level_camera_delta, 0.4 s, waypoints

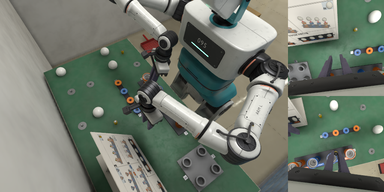R 47 713 534, -20 98 -4, -20 0 98, 15. L 25 737 319, 1 100 1, -54 0 84, 31. Base. Camera 848, 1 85 53, 100 -1 0

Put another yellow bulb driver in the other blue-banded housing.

R537506492500504500485 L406509516499500501500 B500500500
